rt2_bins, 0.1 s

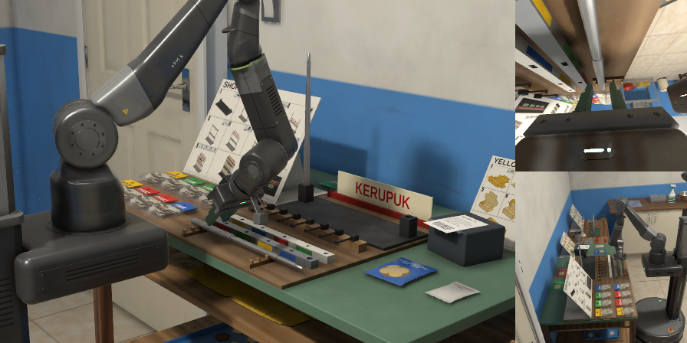R 371 -4 59, -1 71 -71, -100 -1 0, 30. Base. Camera -607 -1383 617, 60 76 -26, 78 -62 1

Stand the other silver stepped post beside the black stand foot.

0 128 128 120 128 128 128 185 128 128 128
